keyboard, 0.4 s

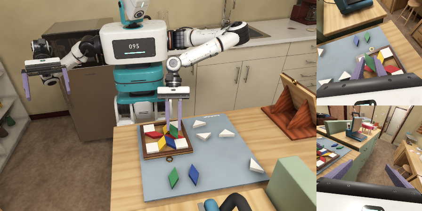R -444 399 691, 35 44 -83, -89 -11 -44, 128. L 31 564 651, -4 79 -61, -100 0 7, 34. Base. Camera 669, -3 57 82, 100 6 0

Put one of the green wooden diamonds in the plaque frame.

L> a47 f10 w68 q1 x6
